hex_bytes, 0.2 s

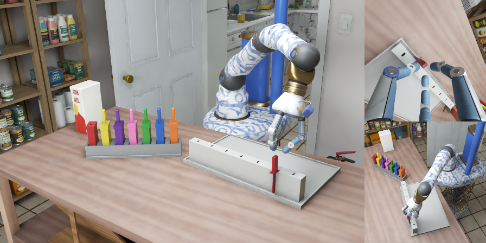R 246 483 967, -30 92 -25, -92 -21 33, 26, tips 0 -21 146, 18 10 146, -18 11 147. Base. Camera 1611, -1 38 92, 100 4 0

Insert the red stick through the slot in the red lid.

81E81E8968487C97D1D16800800800800800800800800800800800800
